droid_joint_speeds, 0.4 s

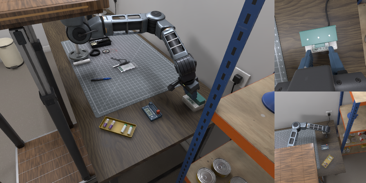R joints 9 90 98 99 113 90 71, 716 -450 94, 39 0 -92, 0 -100 0, 41. Torso joints 233. Camera 157 -899 717, 35 65 -67, 88 -48 0

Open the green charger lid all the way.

[0.01, -0.07, 0.08, -0.07, 0.07, -0.08, 0.02, 0.57, 0.000]
